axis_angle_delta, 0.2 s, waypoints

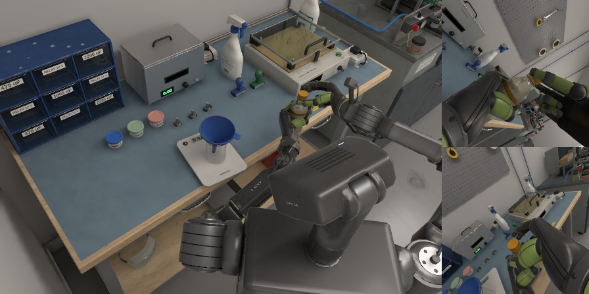R 573 -12 269, 27 85 -45, 95 -30 -1, 46, tips 15 16 124, 24 77 126, 6 78 125, -10 41 66, -21 39 59. L 602 -37 204, 70 -68 21, -68 -73 -7, 1, tips 15 -32 120, 22 -56 123, 5 -41 117, -12 -45 117, -27 -57 108. Camera -297 184 1004, 65 3 -76, 10 -99 5

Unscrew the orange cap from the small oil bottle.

right position: 0.0 -0.1 0.1; gripper: 3.6; thumb: 0.0 0.5 0.0; index: 0.0 -0.6 0.0; middle: 0.0 -0.5 0.0; ring: 0.0 0.0 0.0; little: 0.0 0.0 0.0
left position: 0.0 0.0 0.0; rotation: 0.90 0.41 0.16 0.5; gripper: 0.0; thumb: 0.2 -4.1 -2.1; index: -0.3 2.2 -0.9; middle: 0.0 0.1 0.0; ring: 0.0 0.1 0.0; little: 0.1 0.3 -0.1
